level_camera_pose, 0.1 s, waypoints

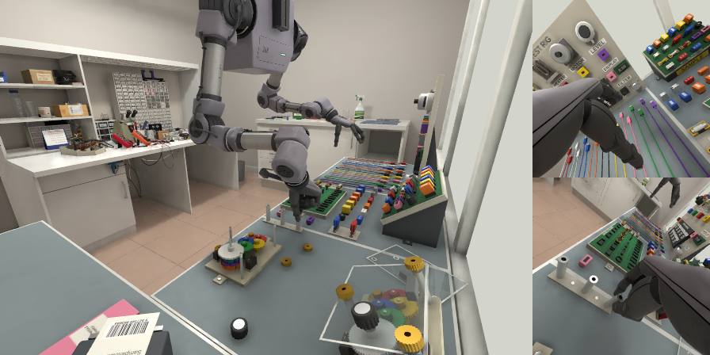R 98 338 654, 0 100 0, 55 0 84, 1, tips 14 34 124, 21 57 126, 5 43 70, -11 40 62, -27 38 57. L 381 201 1116, 20 97 -13, -81 24 53, 96, tips 15 12 123, 26 -105 124, 5 -106 125, -16 -106 122, -40 -102 103. Base. Camera 391, 0 31 95, 100 1 0
R524584413500600500555500584001t500500500i500500500m500500500r500500500l500500500 L595550529520597487419524553096t500500500i500500500m500500500r500500500l500500500 B500500500

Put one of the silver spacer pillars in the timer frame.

R524583413500600500555500584000t502509498i499489496m500500496r500500497l500500498 B501500500
